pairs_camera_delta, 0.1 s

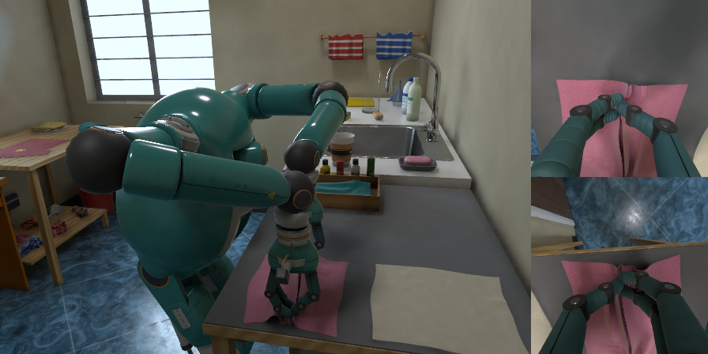R 53 243 775, 3 93 36, -97 -7 25, 0, tips 0 -3 143, 12 9 144, -12 7 146. L 84 179 946, 4 94 35, 97 6 -25, 0, tips 0 5 143, 12 -2 147, -12 -8 143. Base. Camera 524, -4 -94 -35

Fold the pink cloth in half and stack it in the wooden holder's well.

R: position x=+0 y=-9 z=-3 rotation rx=+0.0 ry=-0.9 rz=-0.3 grip=+1 thumb thumb_x=+0 thumb_y=+15 thumb_z=-8 index index_x=+0 index_y=-7 index_z=-3 middle middle_x=+0 middle_y=-16 middle_z=-8 | L: position x=+0 y=-10 z=-4 rotation rx=+0.0 ry=-0.8 rz=-0.2 thumb thumb_x=+0 thumb_y=-16 thumb_z=-9 index index_x=+0 index_y=+19 index_z=-10 middle middle_x=+0 middle_y=+6 middle_z=-2 | base forward=+0 left=+0 turn_left=+0.0
